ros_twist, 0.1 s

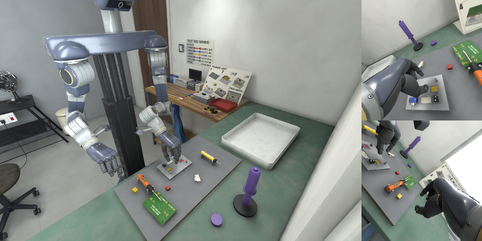R 390 -260 126, 37 -6 -93, 87 36 33, 17, tips 15 25 124, 14 70 126, 7 43 74, -10 40 66, -21 39 59. L 457 -26 82, 18 -8 -98, -94 -29 -15, 15, tips 15 -25 124, 15 -68 126, 7 -43 74, -10 -40 66, -22 -39 60. Base. Camera 897 -364 631, -63 58 -52, 68 73 -2

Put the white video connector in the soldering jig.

right_twist: {linear: {x: 0.000, y: 0.000, z: 0.000}, angular: {x: 0.00, y: 0.00, z: 0.00}}
right_gripper: {position: 0.018}
right_thumb: {thumb_x: 0.000, thumb_y: 0.000, thumb_z: 0.000}
right_index: {index_x: 0.000, index_y: 0.000, index_z: 0.000}
right_middle: {middle_x: 0.000, middle_y: 0.000, middle_z: 0.000}
right_ring: {ring_x: 0.000, ring_y: 0.000, ring_z: 0.000}
right_little: {little_x: 0.000, little_y: 0.000, little_z: 0.000}
left_twist: {linear: {x: 0.148, y: 0.059, z: 0.010}, angular: {x: -0.39, y: -0.15, z: 0.91}}
left_gripper: {position: 0.016}
left_thumb: {thumb_x: 0.000, thumb_y: 0.000, thumb_z: 0.000}
left_index: {index_x: 0.000, index_y: 0.000, index_z: 0.000}
left_middle: {middle_x: 0.000, middle_y: 0.000, middle_z: 0.000}
left_ring: {ring_x: 0.000, ring_y: 0.000, ring_z: 0.000}
left_little: {little_x: 0.000, little_y: 0.000, little_z: 0.000}
cmd_vel: {linear: {x: 0.000, y: 0.000}, angular: {z: 0.00}}
